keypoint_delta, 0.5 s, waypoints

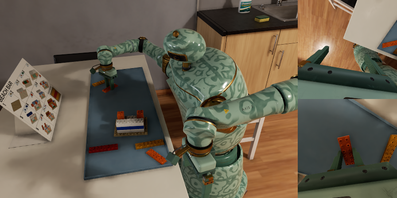R -262 731 1217, 0 100 0, -74 0 67, 31. L 109 598 458, 0 100 0, -29 0 96, 110. Base. Camera 792, -3 56 83, 100 5 0

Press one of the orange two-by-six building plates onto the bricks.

R577463324483500527520499473 L500500500500501499500501499 B500500500
